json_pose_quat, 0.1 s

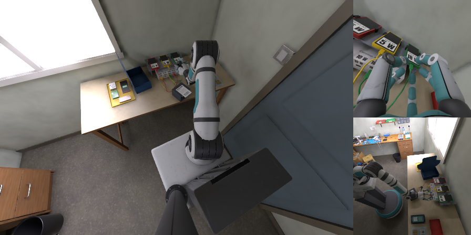R 788 -265 1002, 98 -12 -18, -17 -92 -35, 35, tips 0 -26 146, 25 -8 147, 15 21 146, -15 21 147, -25 -8 146. Base. Camera 0 157 1696, 41 -20 -89, -44 -90 0
{"arm": {"position": [0.788, -0.265, 1.002], "rotation": [0.078, -0.744, 0.184, -0.638], "gripper": 0.035, "thumb": [0.000, -0.026, 0.146], "index": [0.025, -0.008, 0.147], "middle": [0.015, 0.021, 0.146], "ring": [-0.015, 0.021, 0.147], "little": [-0.025, -0.008, 0.146]}, "base": [0.000, 0.000, 0.000]}

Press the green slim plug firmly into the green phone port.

{"arm": {"position": [0.798, -0.282, 0.991], "rotation": [0.059, -0.748, 0.168, -0.639], "gripper": 0.036, "index": [0.025, -0.008, 0.146]}}
